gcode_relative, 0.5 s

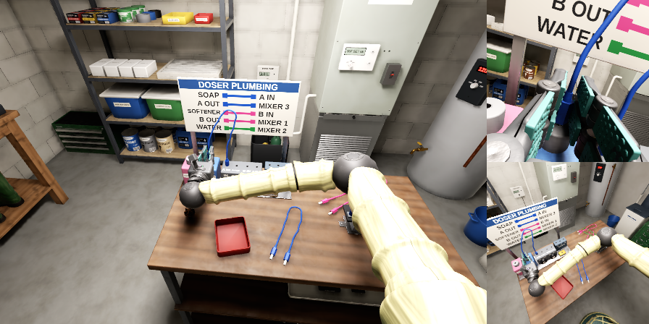R 894 -8 169, 96 -26 -2, -27 -96 -1, 15. Camera 132 -15 731, 77 -13 -63, -17 -98 0

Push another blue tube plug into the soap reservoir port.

G91 G1 X-0.3 Y0.0 Z-15.0 A0.6 B2.0 C-0.1 S0.0
